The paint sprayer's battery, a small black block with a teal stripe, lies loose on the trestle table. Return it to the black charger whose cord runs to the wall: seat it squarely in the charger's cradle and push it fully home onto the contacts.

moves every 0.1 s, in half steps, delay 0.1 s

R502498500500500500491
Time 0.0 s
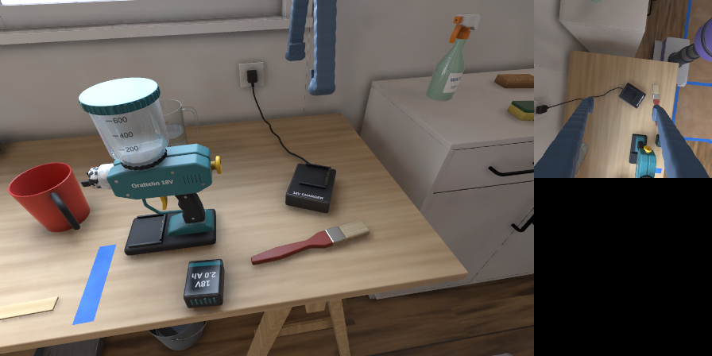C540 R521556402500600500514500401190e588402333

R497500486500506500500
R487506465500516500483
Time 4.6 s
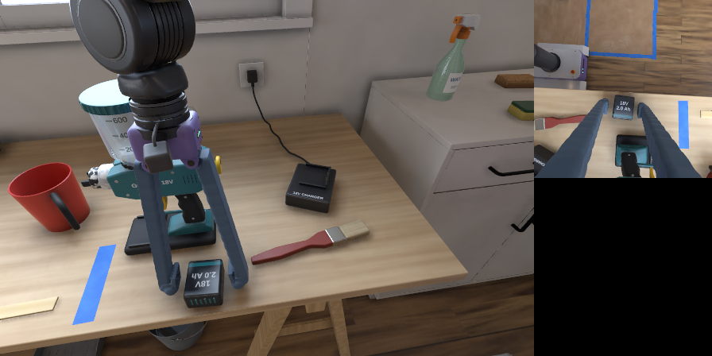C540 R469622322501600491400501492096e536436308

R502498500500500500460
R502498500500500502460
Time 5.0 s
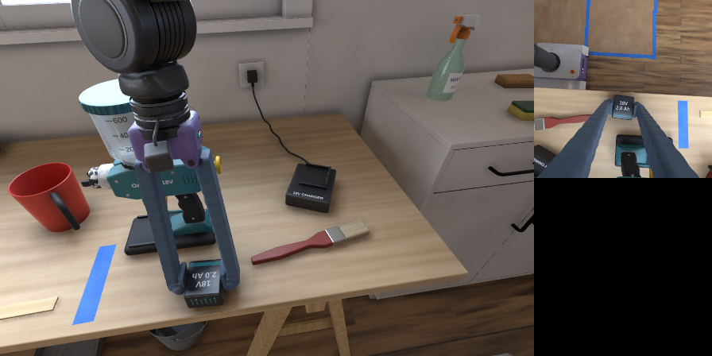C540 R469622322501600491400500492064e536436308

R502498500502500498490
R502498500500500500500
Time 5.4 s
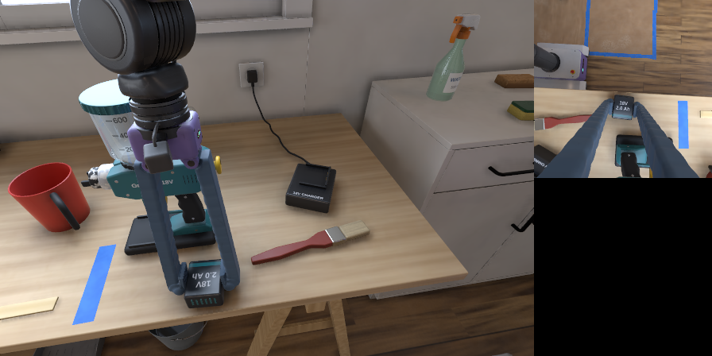C540 R469622322501600491400500492064e536436308

hold
hold
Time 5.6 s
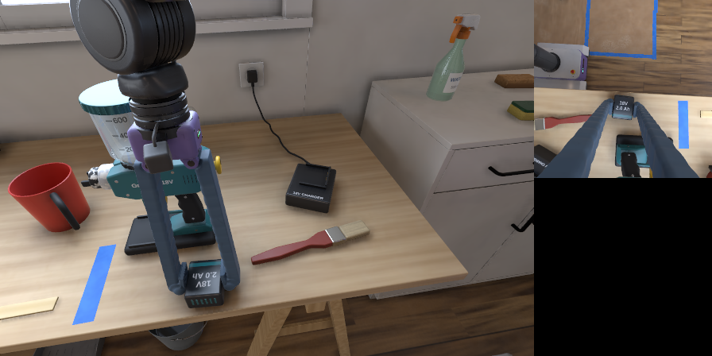C540 R469622322501600491400501492064e536436308

hold
R504472502500496500500
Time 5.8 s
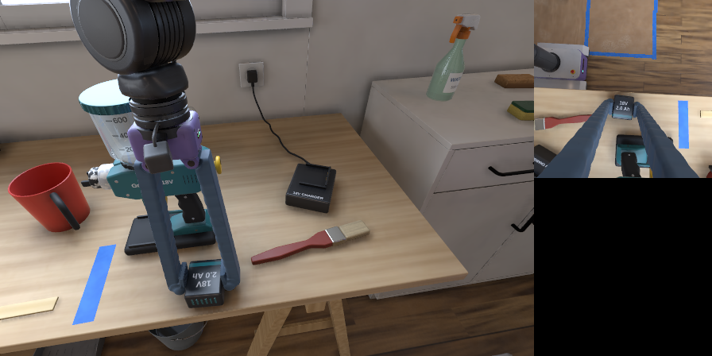C540 R469622322501600491400501492064e536436308

R508446503500488500500
R523422512500464500500
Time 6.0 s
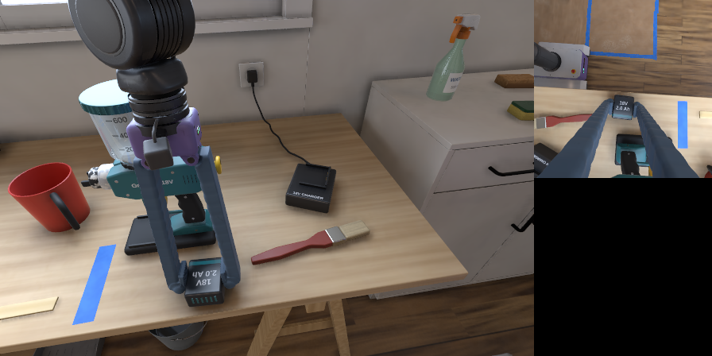C540 R470621322501600491400501491064e537435307

R540418523500442500500
R555428538500430500500
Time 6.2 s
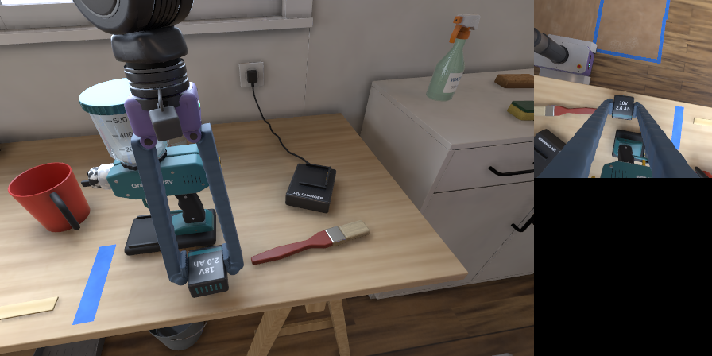C540 R472611324502600492404500474064e540430307

R564442549500428498500
R568458557500428498500
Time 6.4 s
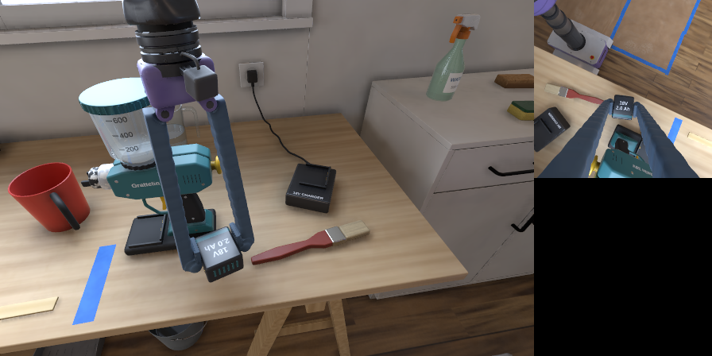C540 R479605328504600493414499449064e546424308

R569468563500428496500
R567476567502428498500
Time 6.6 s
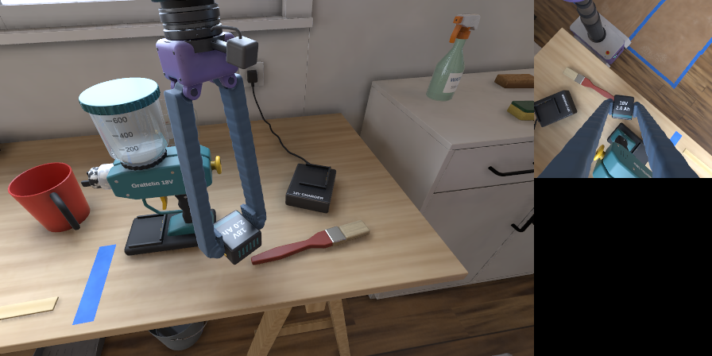C540 R486601334505600493431499428064e550420310

R565482571502428498500
R564484573502426498500
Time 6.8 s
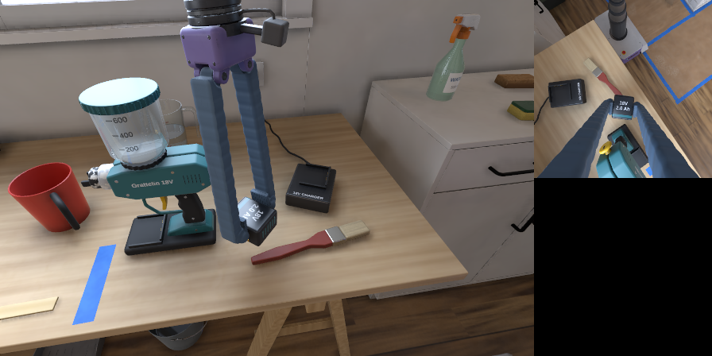C540 R493599342507600495452499412064e554418313

R562488578502426498500
R558492578502428498500
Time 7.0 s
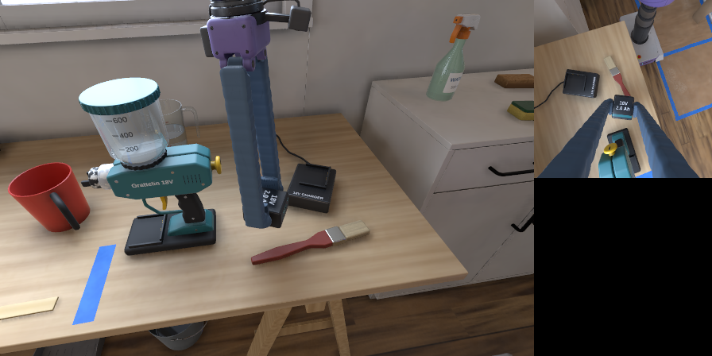C540 R500598349508600497478499402064e557416316

R556494578502428498500
R554496580502428498500
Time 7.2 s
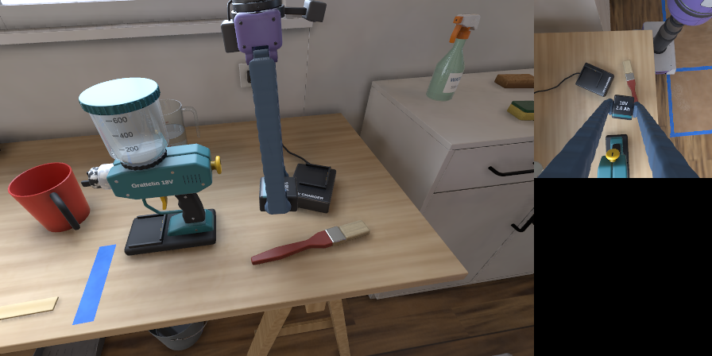C540 R506598358509600499505499400064e560414320

R552500582502428498500
R550502584502428500500
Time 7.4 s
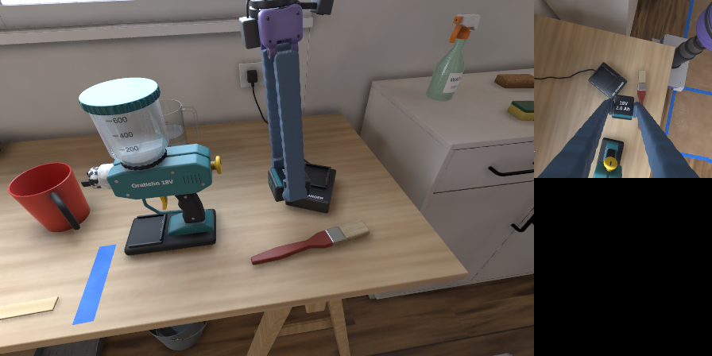C540 R511598366509600502531499405064e564414323

R548502583502428500500
R546506583504428500500
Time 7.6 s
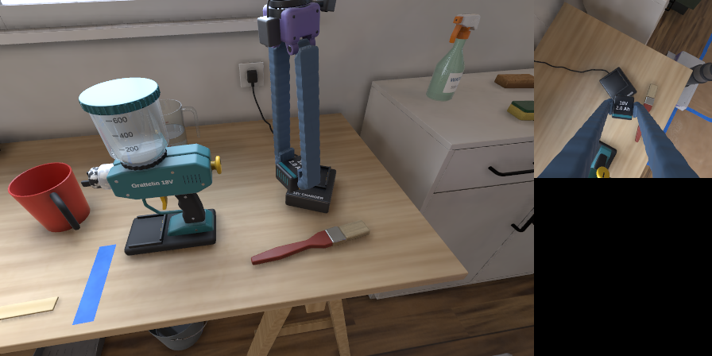C540 R517599375507600504555499417064e567413328

R542512581504430498500
R535518572502438498500
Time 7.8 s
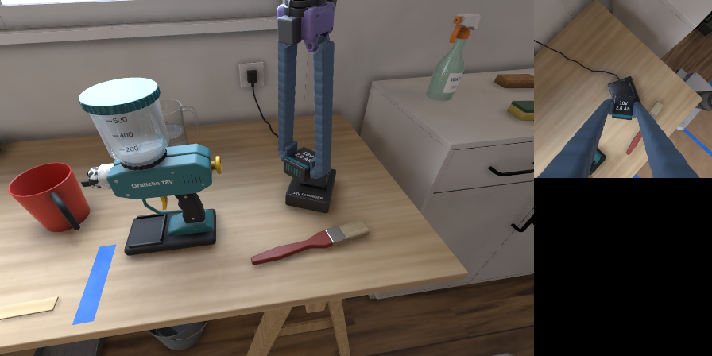C540 R522600384506600506576500434064e570413332

R529520560502446498500
R517522541502460500500
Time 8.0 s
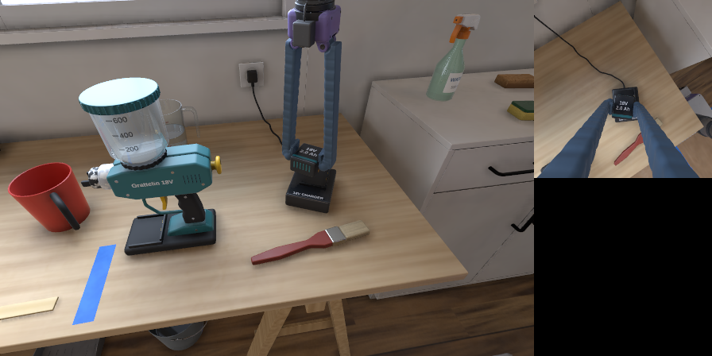C540 R525603392505600507588499453064e572414336

R510520521504472500500
R505512508502484500500
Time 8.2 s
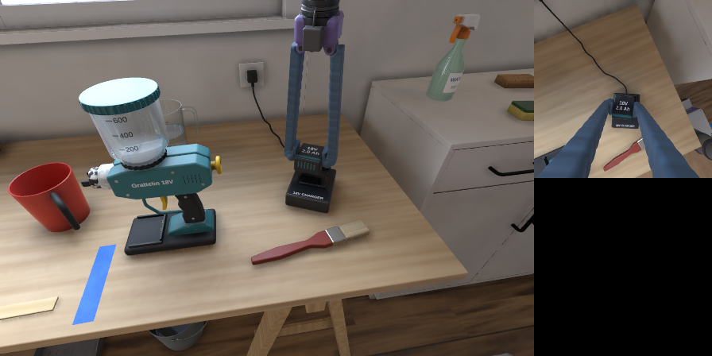C540 R527605395504600508594499465064e573416340

hold
hold
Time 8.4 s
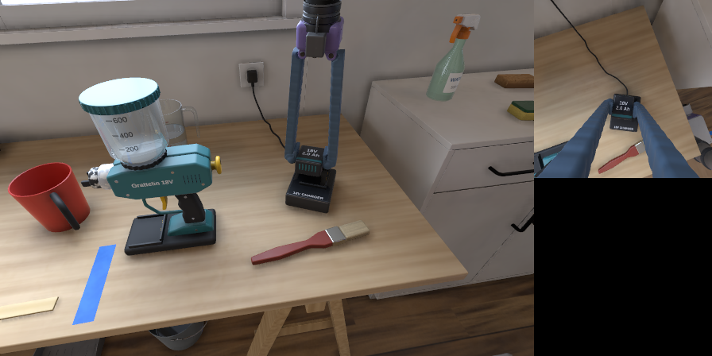C540 R527607396504600509595499470064e573417340

hold
R500496500
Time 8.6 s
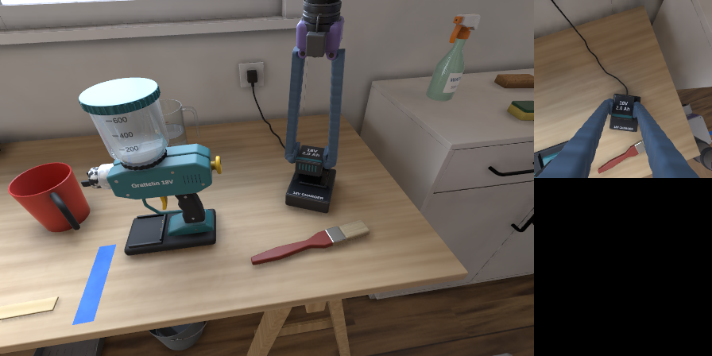C540 R527607396504600509595499470064e573417341

hold
hold
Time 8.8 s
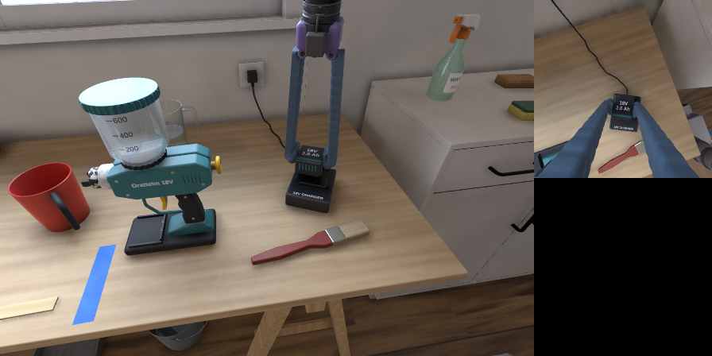C540 R527607396504600509595499470064e573417341

R500496500
hold
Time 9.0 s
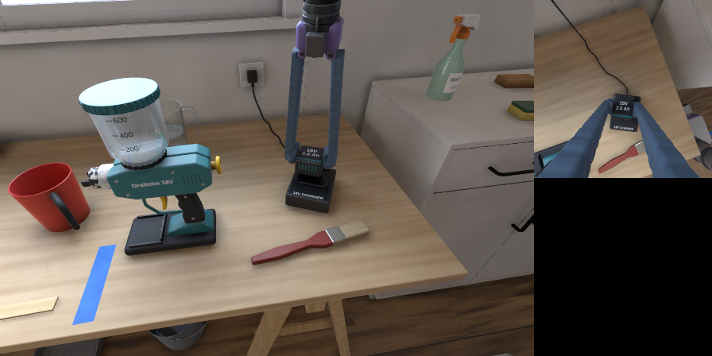C540 R527607396504600509595499470064e573417341

hold
hold
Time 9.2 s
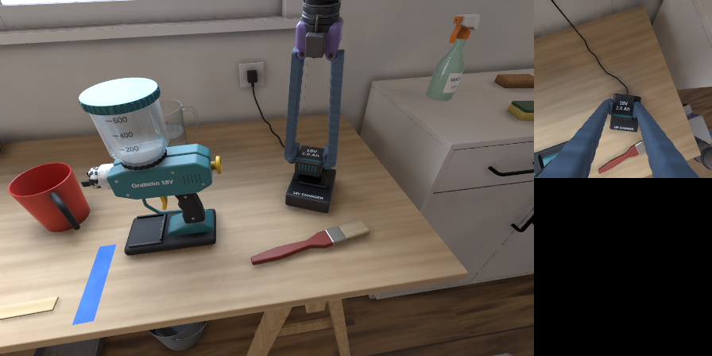C540 R527607396504600509595499470064e572417341

R499502492
R499508484
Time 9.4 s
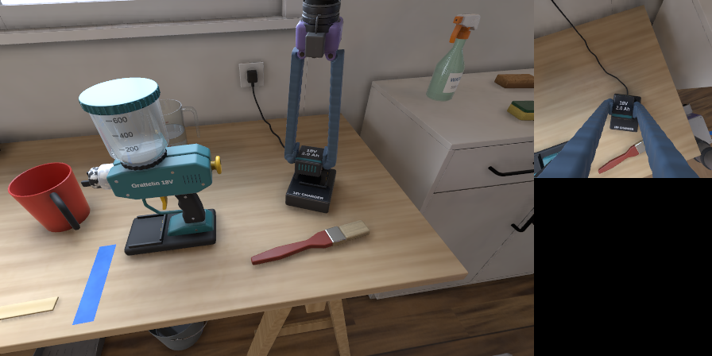C540 R527607396504600509595499470064e572417341

R501508486
R504504494
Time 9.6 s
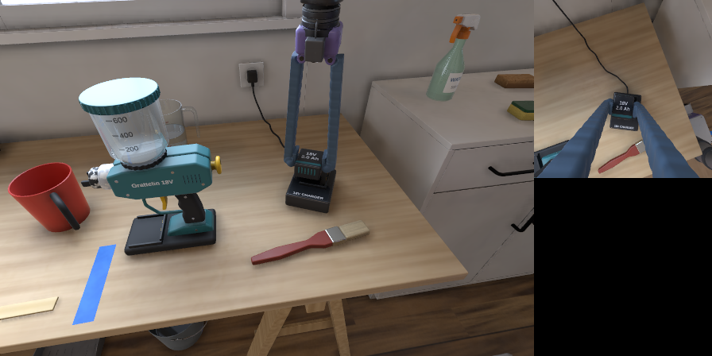C540 R526609394503600509595499469064e572418340

R506508500500500502500
R506512500
